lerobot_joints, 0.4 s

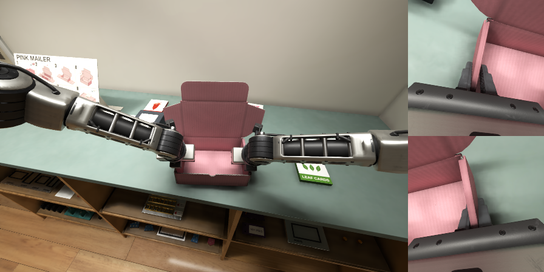R joints 77 33 -107 101 41 -62 85, 504 -116 821, 51 2 -86, 3 -100 0, 10. L joints 93 26 -126 103 48 -56 101, 491 110 833, 49 1 -87, 3 -100 0, 17. Torso joints 422. Base. Head 3 43. Camera 119 5 1300, 73 4 -69, 6 -100 0
{"right_j1.pos": 76.9, "right_j2.pos": 32.8, "right_j3.pos": -107.5, "right_j4.pos": 100.5, "right_j5.pos": 40.7, "right_j6.pos": -61.8, "right_j7.pos": 85.1, "right_grip.pos": 9, "left_j1.pos": 92.6, "left_j2.pos": 25.6, "left_j3.pos": -125.6, "left_j4.pos": 103.2, "left_j5.pos": 48.4, "left_j6.pos": -56.2, "left_j7.pos": 100.9, "left_grip.pos": 15, "t1.pos": 422.0, "forward.pos": 0.0, "left.pos": 0.0, "turn_left.pos": 0.0, "pan.pos": 3.5, "tilt.pos": 43.5}

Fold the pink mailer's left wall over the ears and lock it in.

{"right_j1.pos": 74.8, "right_j2.pos": 32.3, "right_j3.pos": -108.4, "right_j4.pos": 99.2, "right_j5.pos": 36.8, "right_j6.pos": -60.1, "right_j7.pos": 86.8, "right_grip.pos": 8, "left_j1.pos": 91.5, "left_j2.pos": 25.8, "left_j3.pos": -125.9, "left_j4.pos": 103.0, "left_j5.pos": 44.1, "left_j6.pos": -56.8, "left_j7.pos": 103.5, "left_grip.pos": 8, "t1.pos": 420.7, "forward.pos": 0.0, "left.pos": -0.1, "turn_left.pos": 0.0, "pan.pos": 3.5, "tilt.pos": 43.5}
